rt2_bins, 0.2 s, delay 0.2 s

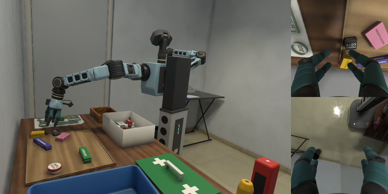R 262 -393 329, 0 0 -100, 0 100 0, 112, tips 19 -66 131, 19 66 131, -19 66 131, -19 -66 131. L 195 734 73, 6 24 -97, -98 19 -2, 42, tips 18 29 131, 19 -29 131, -19 -29 131, -19 29 131. Base. Camera -815 1097 439, 66 -73 -19, -73 -68 8

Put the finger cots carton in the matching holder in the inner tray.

0 128 128 128 128 128 128 0 128 128 128 128 128 128 128 128 128 128 128 128 125 128 126 129 128 131 158 128 128 128 128 128 128 128 128 128 128 128 128 128 128 128
